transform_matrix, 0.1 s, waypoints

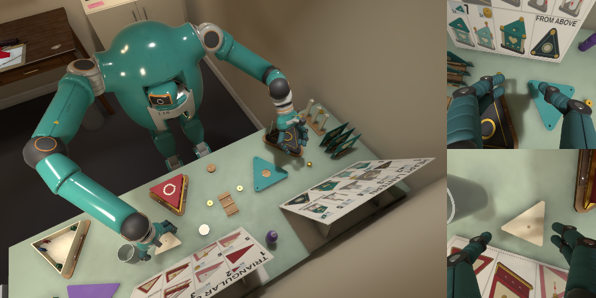R 584 -258 53, 1 0 -100, -41 91 0, 100, tips 0 -59 145, 12 58 147, -12 58 146. L 537 336 154, 58 5 -81, 9 -100 1, 56, tips 0 37 146, 12 -36 147, -12 -36 147. Base. Camera 831 -95 886, -49 22 -85, 48 88 -5
right matrix: -0.914 -0.406 0.009 0.584 -0.406 0.914 0.000 -0.258 -0.008 -0.003 -1.000 0.053; gripper: 0.100; thumb: 0.000 -0.059 0.145; index: 0.012 0.058 0.147; middle: -0.012 0.058 0.146
left matrix: 0.807 0.093 0.583 0.537 0.079 -0.996 0.050 0.336 0.585 0.006 -0.811 0.154; gripper: 0.056; thumb: 0.000 0.037 0.146; index: 0.012 -0.036 0.147; middle: -0.012 -0.036 0.147
base: 0.000 0.000 0.000

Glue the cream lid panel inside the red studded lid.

right matrix: -0.908 -0.419 0.010 0.582 -0.419 0.908 -0.002 -0.255 -0.008 -0.006 -1.000 0.022; gripper: 0.099; index: 0.012 0.057 0.146
left matrix: 0.807 0.093 0.584 0.537 0.079 -0.996 0.050 0.336 0.586 0.006 -0.811 0.154
